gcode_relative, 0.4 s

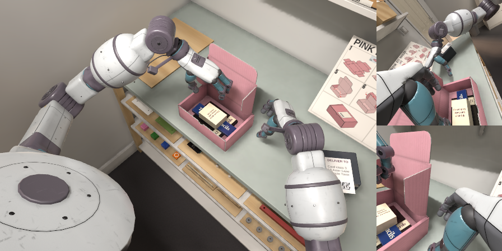R 788 48 871, -6 46 -89, 89 43 16, 70, tips 21 13 153, 30 103 155, 6 103 154. L 696 220 980, 17 -2 -99, -41 91 -9, 71, tips 21 -12 153, 30 -104 155, 6 -103 155. Base. Camera 209 -253 1780, 36 44 -82, 71 -70 -7

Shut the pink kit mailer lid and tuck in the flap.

T1 G91 G1 X-15.9 Y36.5 Z-19.7 A0.2 B0.0 C-0.1 S70.3
T2 G91 G1 X0.3 Y6.4 Z49.3 A-3.6 B-0.7 C15.6 S41.3
T2 M100 (thumb) 0.1 -10.7 0.0
T2 M100 (index) 0.0 13.8 0.0
T2 M100 (middle) 0.0 13.8 0.1
